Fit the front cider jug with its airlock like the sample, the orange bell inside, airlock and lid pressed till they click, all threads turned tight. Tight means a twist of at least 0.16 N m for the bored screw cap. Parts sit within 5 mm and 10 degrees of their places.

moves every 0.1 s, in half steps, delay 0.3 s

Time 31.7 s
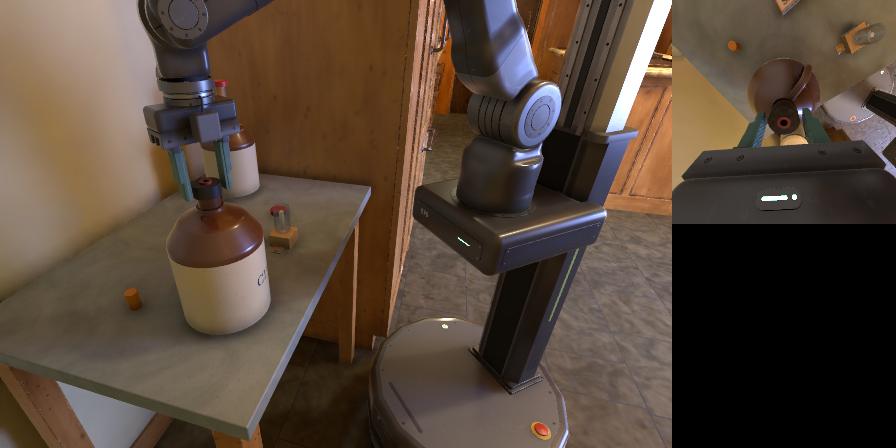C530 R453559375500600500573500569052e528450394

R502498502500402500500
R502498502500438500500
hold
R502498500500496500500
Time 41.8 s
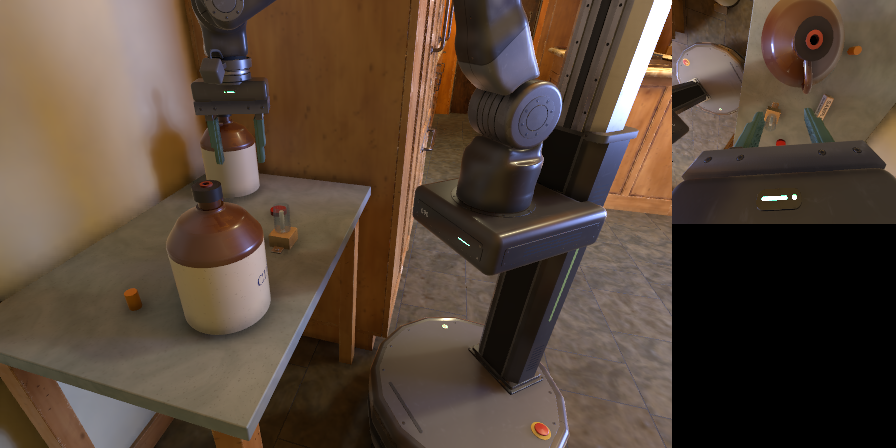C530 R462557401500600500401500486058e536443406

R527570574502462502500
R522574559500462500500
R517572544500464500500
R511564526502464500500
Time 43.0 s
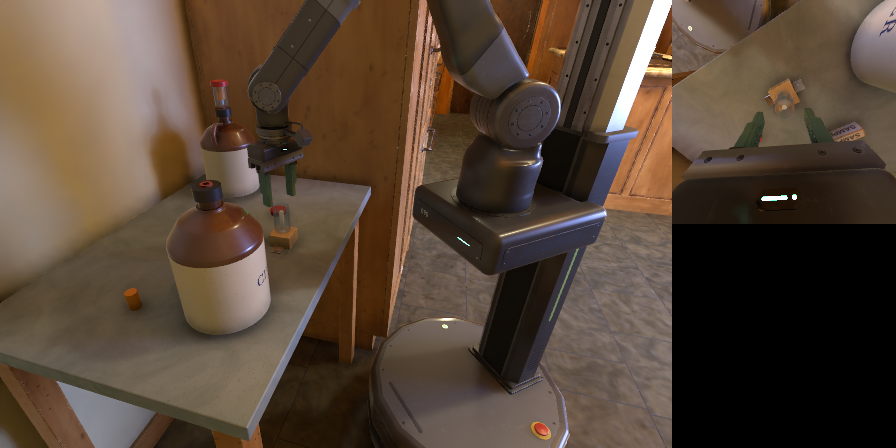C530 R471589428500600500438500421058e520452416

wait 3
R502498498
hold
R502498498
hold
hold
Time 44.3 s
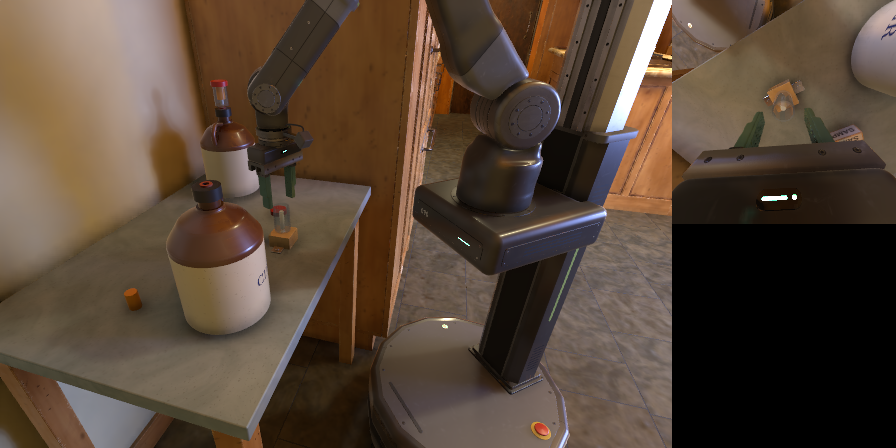C530 R471591428500600500439500420058e518453416

R502514500
R504508499
hold
R502500500
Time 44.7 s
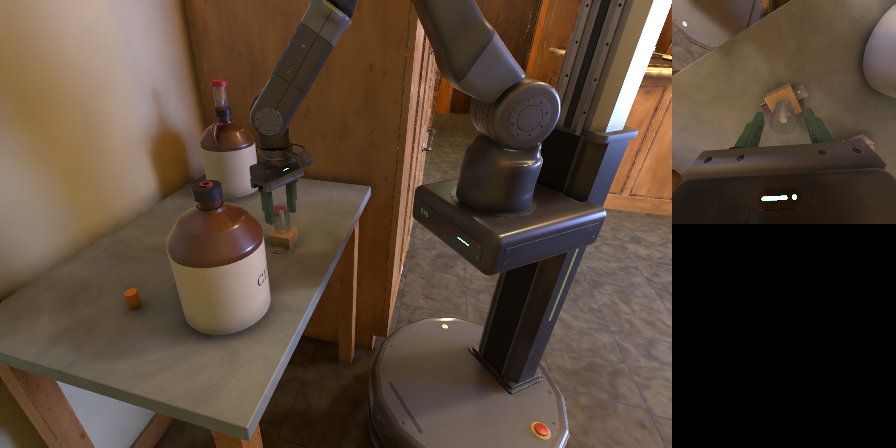C530 R471599428500600500439500420058e512458415

hold
hold
R502500500500500500462
hold
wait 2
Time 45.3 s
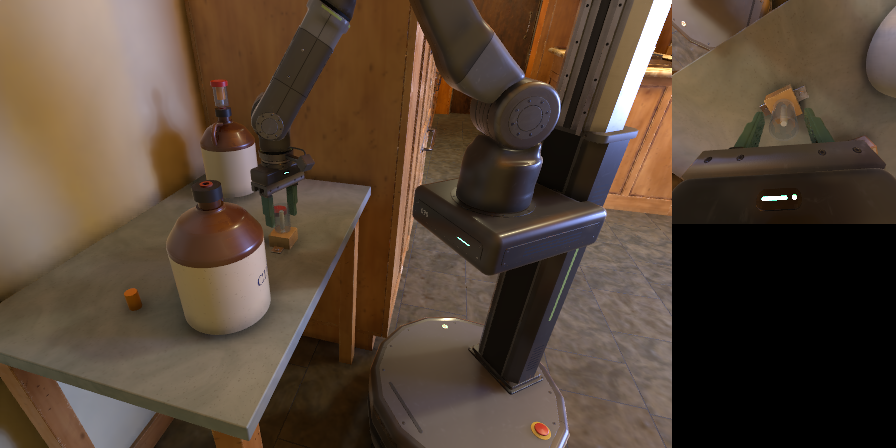C530 R471601428500600500439500420058e511459415

hold
hold
R502484500500496500500
R502460500500490500500
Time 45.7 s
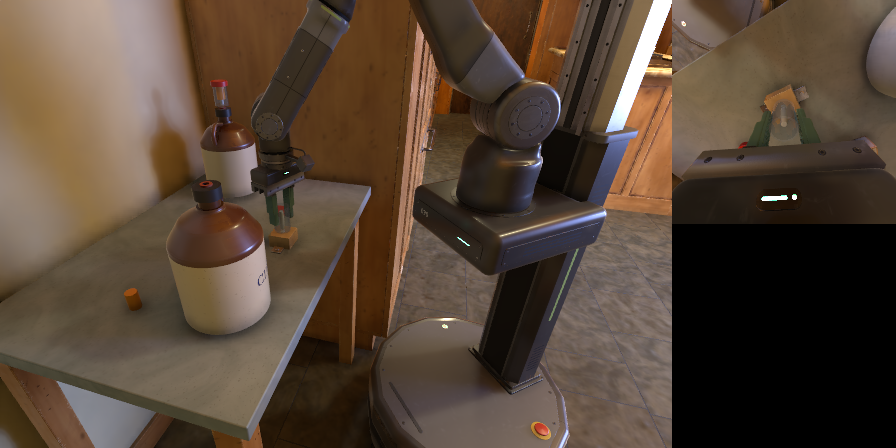C530 R471601428500600500439500420035e511459415

R502434498500482500500
R500412492500478500500
R494398481500474500500
R489394467500474500500
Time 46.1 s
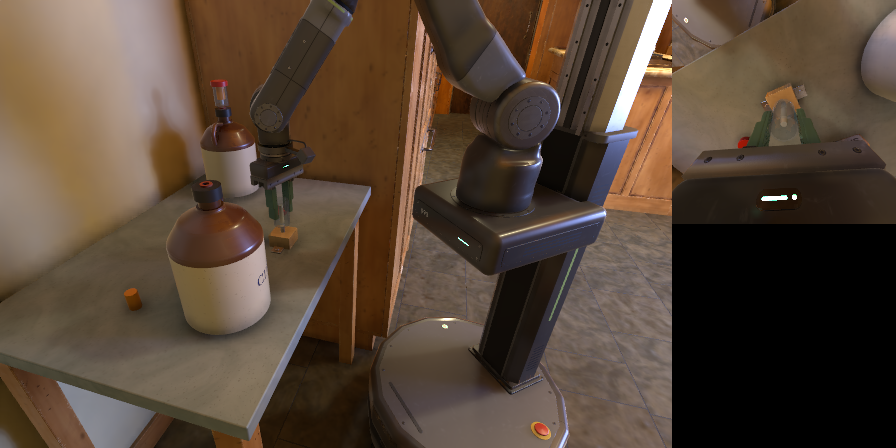C530 R471596428500600500443500418035e513457415

R487398454500474500500
R483404444500474500500
R479410437500472500500
R478416429500472500500
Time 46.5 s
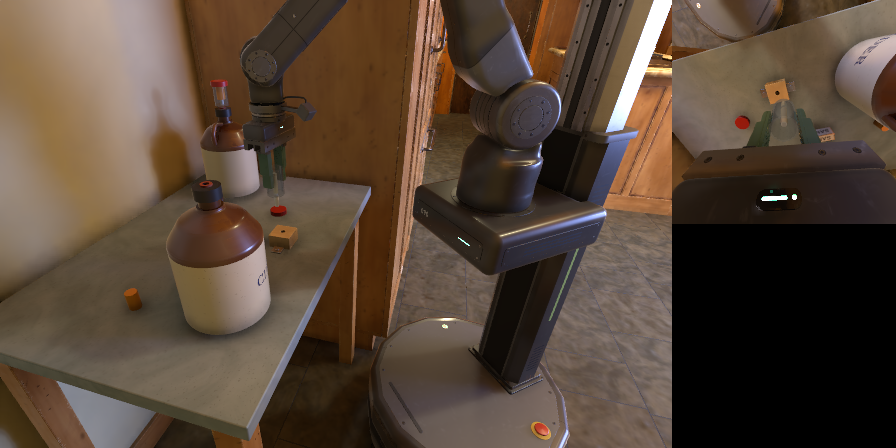C530 R469574423500600500460500408035e528447415

R475422423500474500500
R474426420500474500500
R471432416500474500500
R470438412498474500500
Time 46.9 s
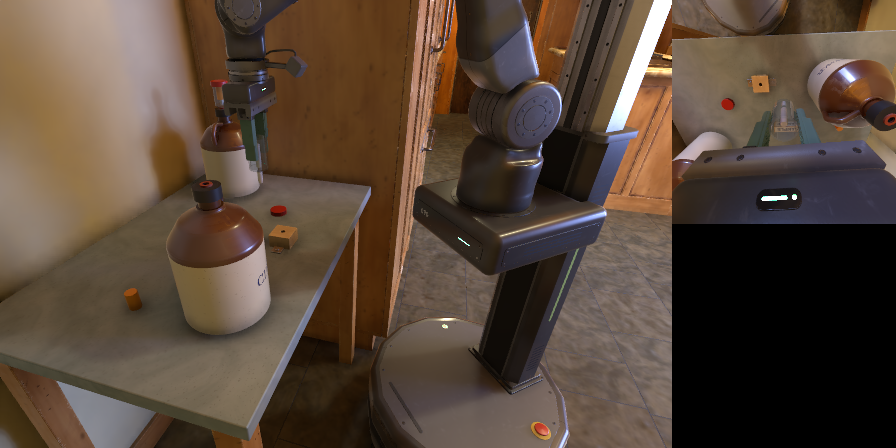C530 R465555409500600500479500402035e538442411

R473448414498474500500
R474460422500474500500
R479474435500474500500
R484486448498474500500
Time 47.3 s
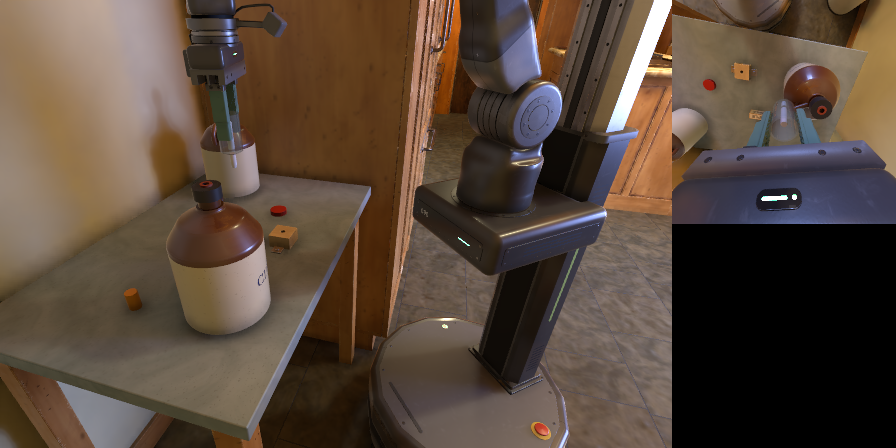C530 R458541390500600500498500400035e541441406

R489498463498472500500
R494506479500472500500
R498512490500476500500
R502510498500482500500
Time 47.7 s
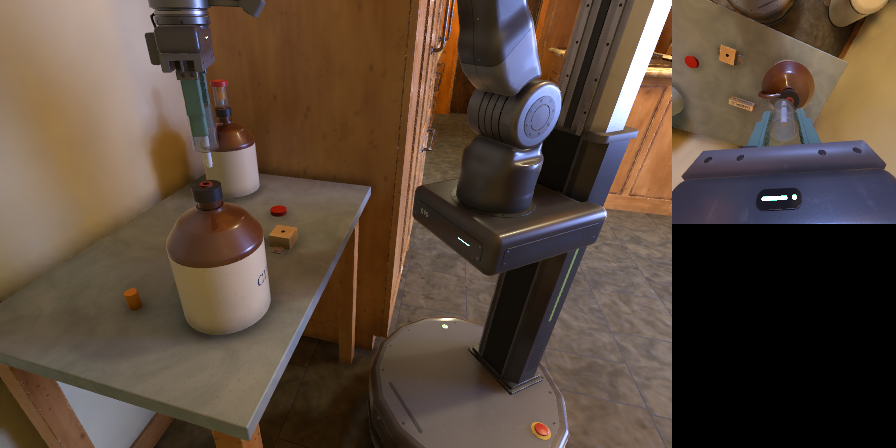C530 R454537378500600500516500401035e538444400

R502506502500490500500
R502504502
hold
hold
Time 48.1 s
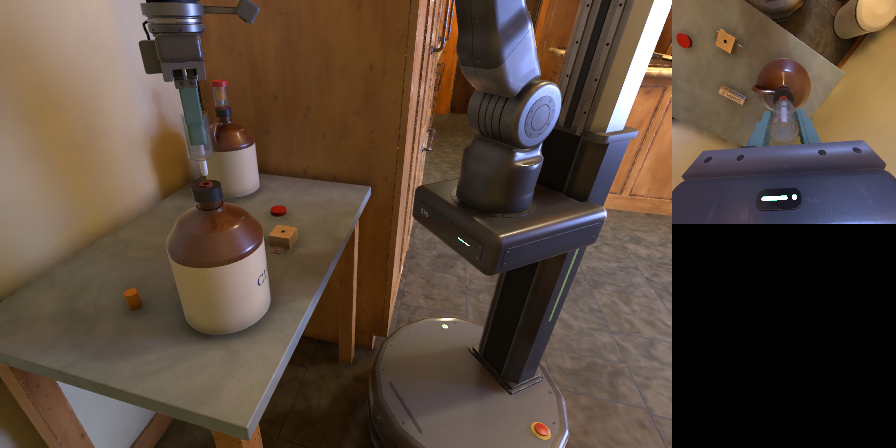C530 R453539375500600500534500406035e536445398

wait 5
R501504504
R501508504
R500512502
R500512502
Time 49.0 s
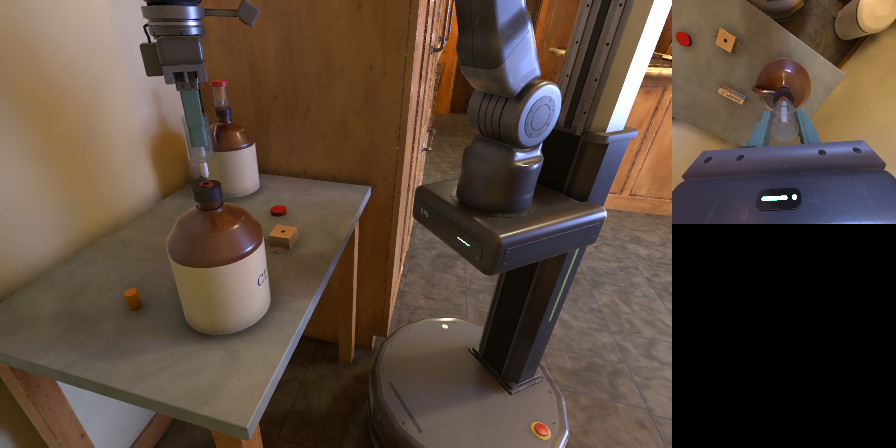C530 R453540375500600500534500406035e536445398

R500512502
R502510502
R502508500
hold
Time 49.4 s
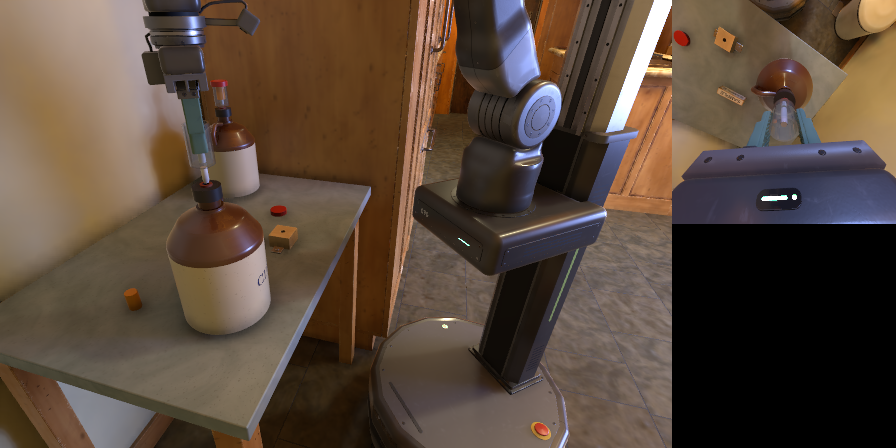C530 R453542375500600500534500406035e535446398

hold
hold
R502506500
hold
hold
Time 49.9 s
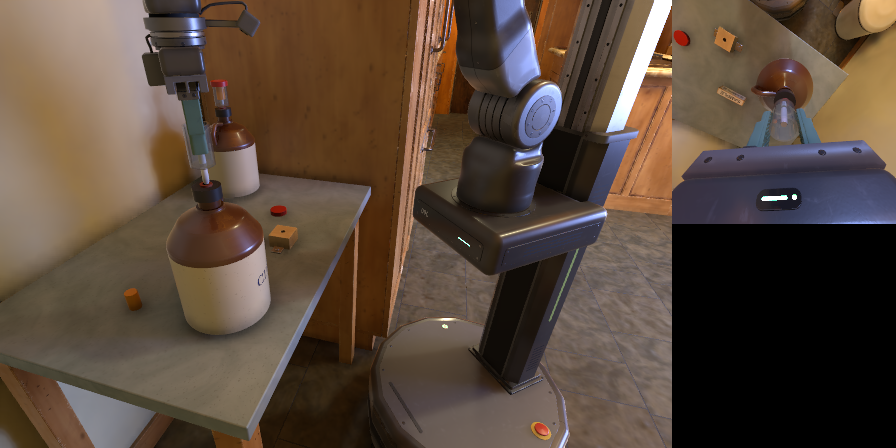C530 R453542375500600500534500406035e534446397

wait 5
R502506498
R500506500
hold
R500506502
R503506504
hold
R504504501
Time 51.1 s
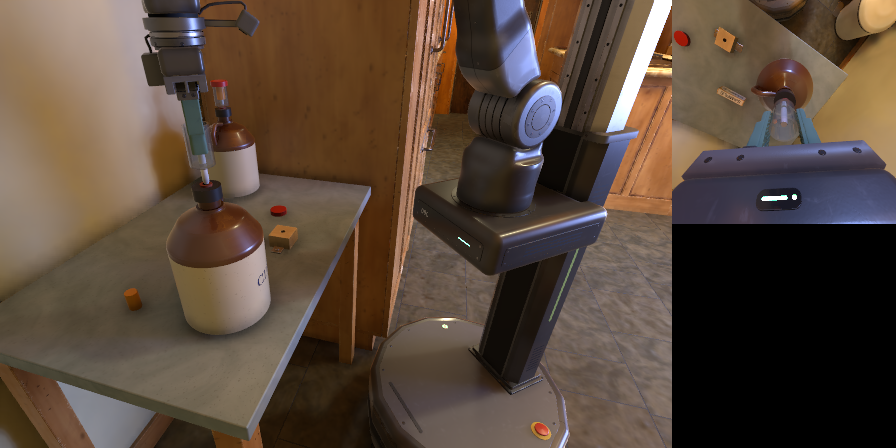C530 R453542375500600500534500406035e534446397

hold
R506506499
hold
hold
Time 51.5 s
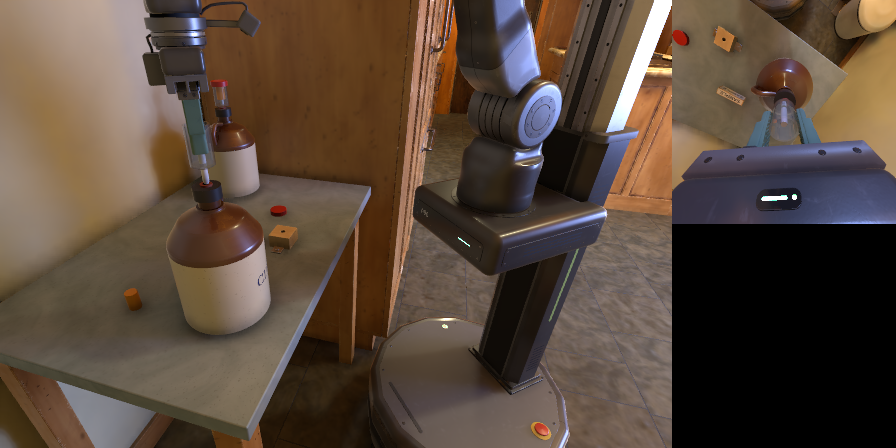C530 R453542375500600500534500406035e535446398

R504506497
R503506495
hold
R500506498
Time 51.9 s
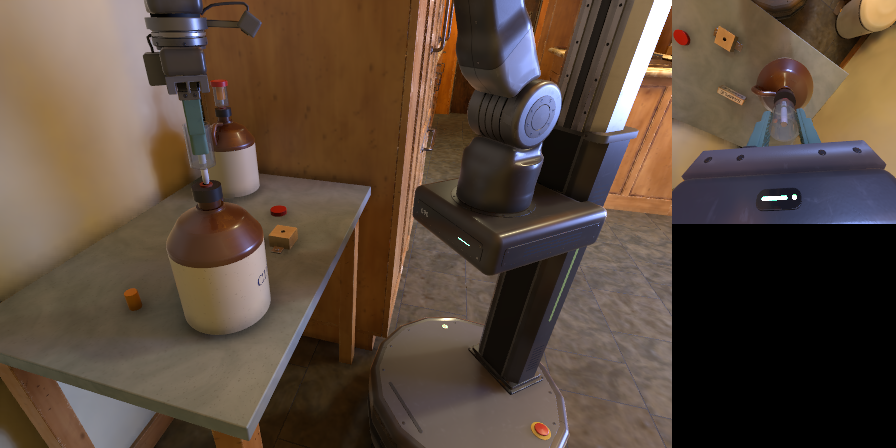C530 R453542375499600500534501406035e535446398

hold
R502500502
R502504502498498502500
R502506500
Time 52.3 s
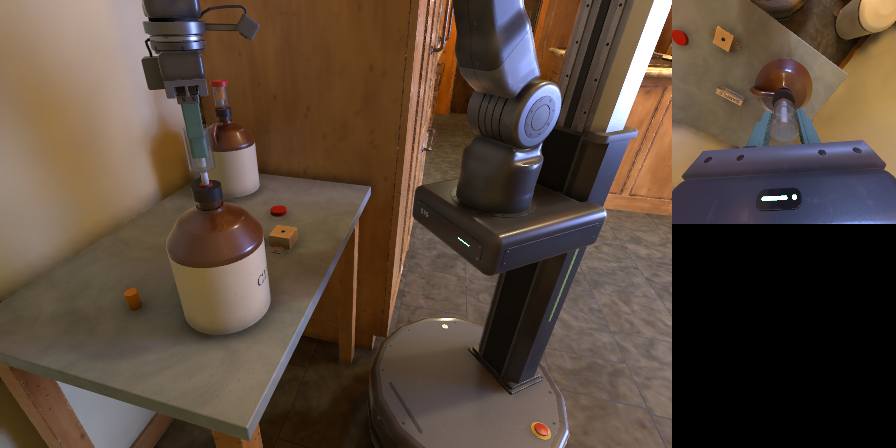C530 R453544375500600500534500406035e534446397

R502508500
R502508500
R502508500
R502506500
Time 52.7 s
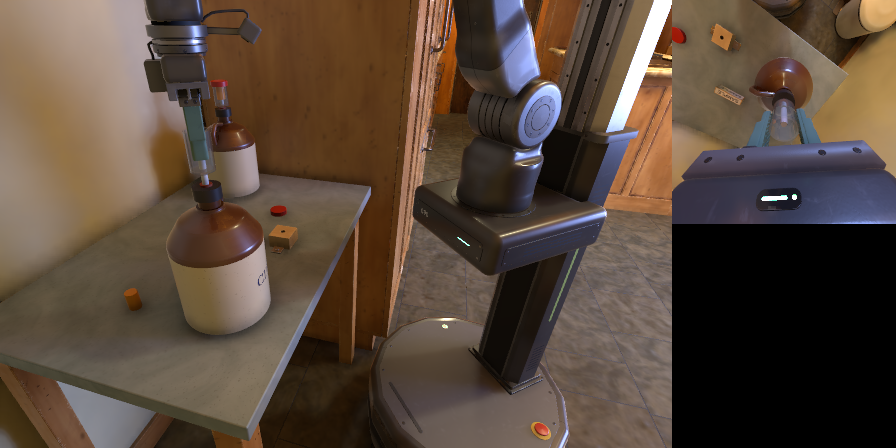C530 R453544375499600500535500406035e534446397

R502506500
R502508500
R502508500
R500506500498500502500
